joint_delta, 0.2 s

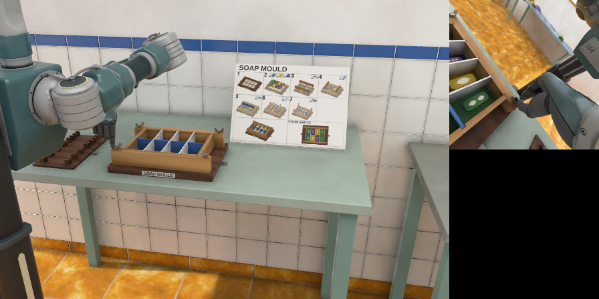R joints 100 5 -113 92 -53 98 41, 372 32 98, -5 -4 -100, -78 -62 6, 0, tips 15 37 124, 16 56 126, 7 45 62, -10 43 56, -22 42 51. Torso joints 704. Base. Camera -636 -881 669, 81 41 -42, 45 -89 -1

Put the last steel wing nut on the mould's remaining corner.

R502503503507492489502513t500488500i498514498m500499504r500499503l500499503 B500500500
